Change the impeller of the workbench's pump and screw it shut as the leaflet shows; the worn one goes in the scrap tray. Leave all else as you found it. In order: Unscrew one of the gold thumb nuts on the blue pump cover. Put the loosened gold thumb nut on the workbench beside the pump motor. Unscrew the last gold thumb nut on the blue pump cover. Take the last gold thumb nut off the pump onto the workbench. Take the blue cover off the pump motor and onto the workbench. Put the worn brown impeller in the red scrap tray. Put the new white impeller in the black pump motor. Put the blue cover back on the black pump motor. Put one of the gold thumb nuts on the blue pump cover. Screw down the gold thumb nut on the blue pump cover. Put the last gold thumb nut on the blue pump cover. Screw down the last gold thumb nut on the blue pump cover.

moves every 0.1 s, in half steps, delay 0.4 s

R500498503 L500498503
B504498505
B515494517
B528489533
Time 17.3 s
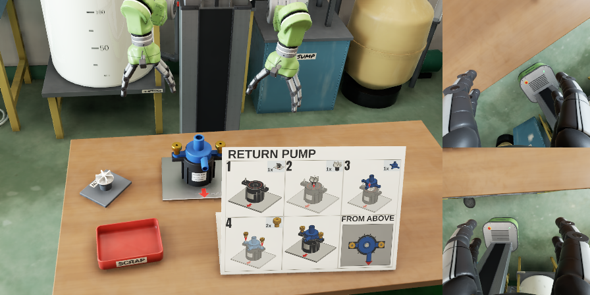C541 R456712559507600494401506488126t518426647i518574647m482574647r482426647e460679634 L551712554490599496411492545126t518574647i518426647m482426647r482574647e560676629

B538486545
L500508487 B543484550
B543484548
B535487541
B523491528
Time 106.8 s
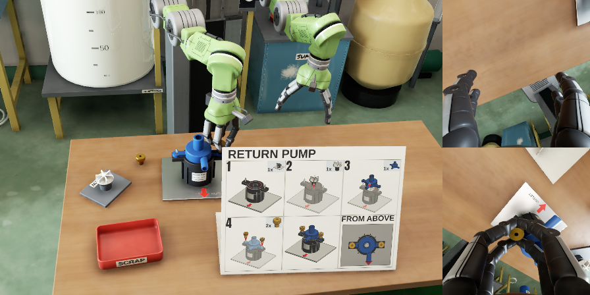C541 R511712498500600500454500411000t519496646i518507647m482505647r482494646e484667568 L572712539491599494404492526126t518574647i518426647m482426647r482574647e564675615

R500498503500380500500
R500498503500380500500e503498495
R500498503500378500500e503494495
R500498503500378500500
R500498503500380500500
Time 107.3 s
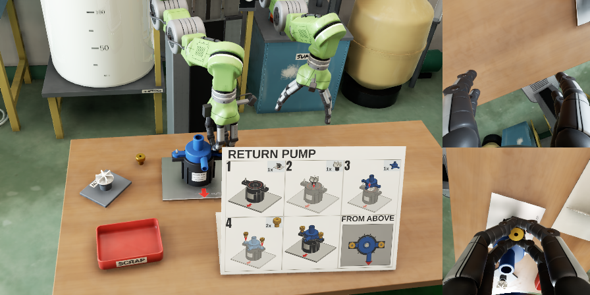C541 R511711498500600500560500420000t519496647i518507647m482505647r482494646e484670567 L572712539491599494404492526126t518574647i518426647m482426647r482574647e564674615

R500498503500380500500
R500498503500380500500i500484492
R500498503500380500500
R500498503500380500500
R500498503500378500500
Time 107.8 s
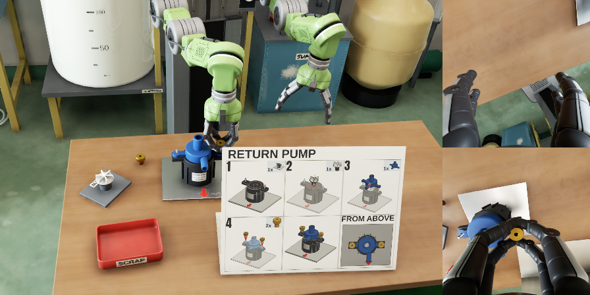C541 R511711498500600500600500508000t519496647i518507647m482505647r482494646e484671566 L572712539491599494404492526126t518574647i518426647m482426647r482574647e564674615

R500498503500378500500
R500498503499382498500
R500498503499380498500
R500498503498380501500r500515493
R500498503498380501500
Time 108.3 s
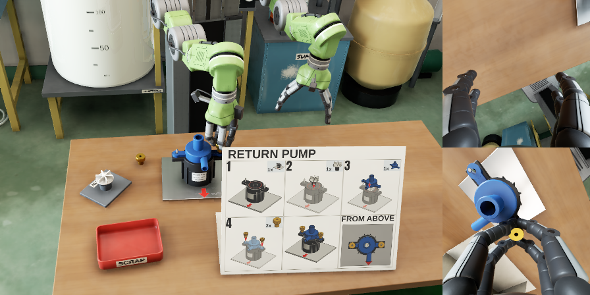C541 R511711498500600501525499597000t519496647i518507647m482505647r482494646e485676565 L572712539491599494404492526126t518574647i518426647m482426647r482574647e564674615

R500498503500388500500
R500498503500430500500
R500498503500474500500
hold
hold
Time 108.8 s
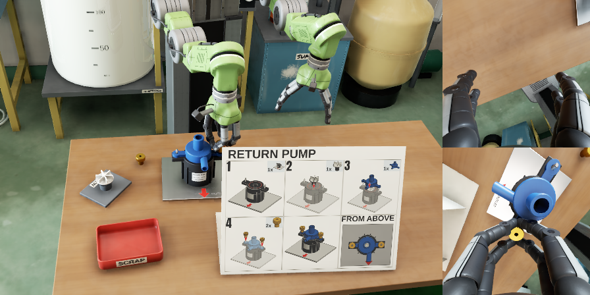C541 R511711498499600500424500565000t519496647i518507647m482505647r482494646e485677565 L572712539491599494404492526126t518574647i518426647m482426647r482574647e564674615

Rt499510495
R500496503t499505497i500489495m500490495r500510495
R500492503t500497499i500499498m500501498r500500498
R500488503500508500500t500491500i500506500m500508500r500493500
R501484502500550500500i500507500m500508500
R500486503500594500500t499493500i500507500m500507500r500494501
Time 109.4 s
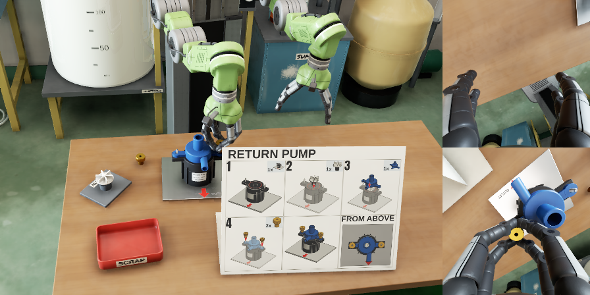C541 R511711498499600500412500547000t519496647i518507647m482505647r482494646e485677565 L572712539491599494404492526126t518574647i518426647m482426647r482574647e564674615

R500492503499614498500t499497500i500504500m500504500
R498496501500620500500t500499500i500501500m500502500
R498498501500620500500
R498498501500620500500
R500500503500618500500
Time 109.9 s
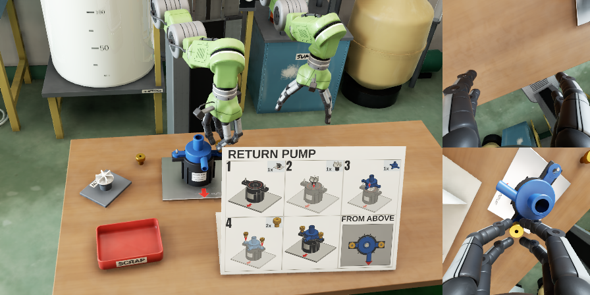C541 R512709498500600500443500582011t518486646i518513646m482513646r482487646e485673565 L572712539491599494404492526126t518574647i518426647m482426647r482574647e564674615

R500498503500618500500
R500498503500618500500
R500498503500618500500
R500498503500620500500
R500498503500620500500e500488500
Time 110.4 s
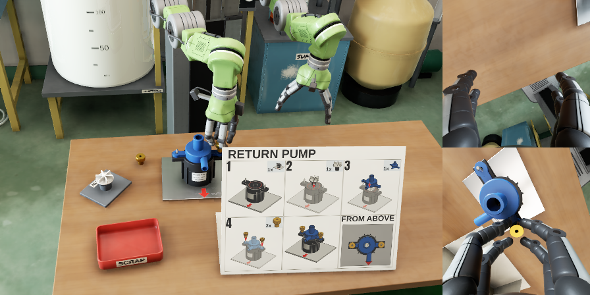C541 R511709497500600500549500587012t519486646i518514646m482514646r482486647e484666567 L572712539491599494404492526126t518574647i518426647m482426647r482574647e564674615

R500498503500618500500m500499500e500498497
R500498503500618500500e500502497
R500498503500620500500e500500497
R500500503500618500500e500502497
R500504503500618500500e500506497
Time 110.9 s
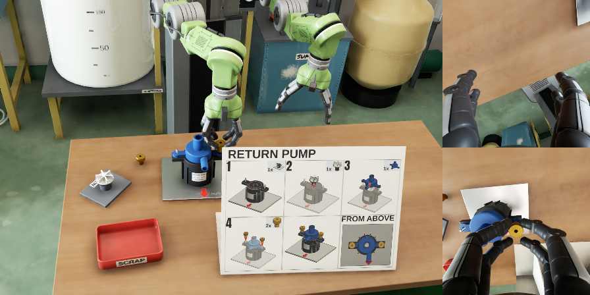C541 R511709498500600500599500483012t519486646i518514646m482514646r482486647e484660568 L572712539491599494404492526126t518574647i518426647m482426647r482574647e564674615

R500510503500620500500
R500512503500620500500
R498506501500612500500
R498502501497570500500
R500500503
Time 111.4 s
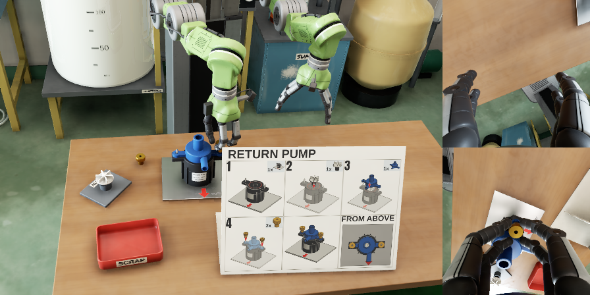C541 R512710498500600501528501404012t519486647i518514646m482513646r482486647e484660568 L572712539491599494404492526126t518574647i518426647m482426647r482574647e564674615

R500498503500502500500
R500498503
hold
hold
hold
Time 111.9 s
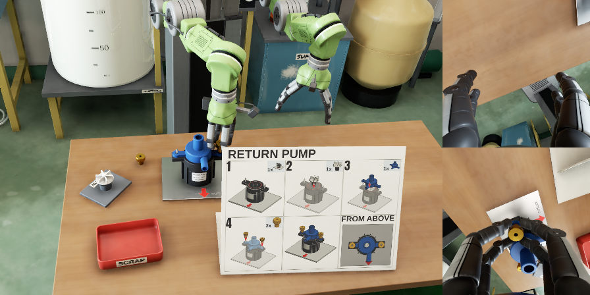C541 R511711498500600500475500403012t519486647i518514646m482513646r482486647e483658570 L572712539491599494404492526126t518574647i518426647m482426647r482574647e564674615

Rt500505500i500495500m500496500r500505500
hold
Rt500505500i500495500m500496500r500505500
Rt500505500i500495500m500496500r500505500
Rt500505500i500495500m500496500r500501500
Ri500499500m500495500
